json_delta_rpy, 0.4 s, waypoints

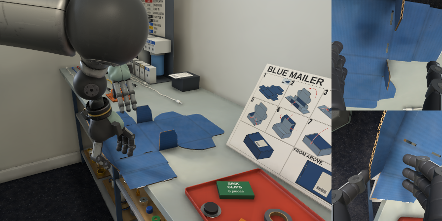R 430 -141 853, 22 10 -97, 88 41 24, 50, tips 0 -35 145, 23 33 146, 0 33 146, -23 33 146. L 543 126 912, 5 1 -100, 1 100 1, 126, tips 0 75 146, 23 -74 147, 0 -74 147, -23 -74 147. Base. Camera 254 -783 1265, 43 82 -39, 89 -46 0

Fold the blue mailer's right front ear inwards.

{"right": {"position": {"x": 4.7, "y": 2.4, "z": 1.7}, "rotation": {"roll": 0.1, "pitch": 0.1, "yaw": 0.1}, "grip": 0.40, "thumb": {"thumb_x": 0.0, "thumb_y": -0.2, "thumb_z": 0.0}, "index": {"index_x": 0.0, "index_y": 0.4, "index_z": 0.1}, "middle": {"middle_x": 0.0, "middle_y": 0.4, "middle_z": 0.1}, "ring": {"ring_x": 0.0, "ring_y": 0.4, "ring_z": 0.1}}, "left": {"position": {"x": -0.6, "y": -2.5, "z": -41.3}, "rotation": {"roll": 0.0, "pitch": 0.0, "yaw": 0.1}, "thumb": {"thumb_x": 0.0, "thumb_y": 0.6, "thumb_z": 0.1}, "index": {"index_x": 0.0, "index_y": 0.1, "index_z": 0.1}, "middle": {"middle_x": 0.0, "middle_y": -0.2, "middle_z": 0.1}, "ring": {"ring_x": 0.0, "ring_y": -0.3, "ring_z": 0.0}}, "base": {"forward": -0.1, "left": -0.2, "turn_left": 0.0}}
